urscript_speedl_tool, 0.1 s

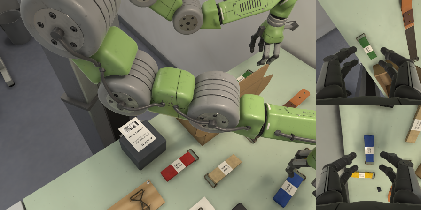R 405 658 216, 0 100 0, -69 0 72, 55, tips 18 -36 146, 18 36 147, -18 36 147, -18 -36 147. L 388 639 689, 0 100 0, 14 0 -99, 55, tips 18 36 146, 18 -35 147, -18 -35 147, -18 35 147. Base. Camera 785, -1 81 58, 100 1 0

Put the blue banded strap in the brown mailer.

speedl(in_tool([0.005, 0.005, 0.037, 0.00, 0.00, 0.00]), a=5) # right
rq_move(149) # right
set_thumb([0.000, 0.027, -0.008]) # right
set_index([0.000, -0.020, -0.010]) # right
set_middle([0.000, -0.020, -0.010]) # right
set_ring([0.000, 0.020, -0.010]) # right
speedl(in_tool([0.000, 0.000, 0.000, 0.00, 0.00, 0.00]), a=5) # left
rq_move(142) # left
set_thumb([0.000, 0.000, 0.000]) # left
set_index([0.000, 0.000, 0.000]) # left
set_middle([0.000, 0.000, 0.000]) # left
set_ring([0.000, 0.000, 0.000]) # left
set_base([0.000, 0.000, 0.00])
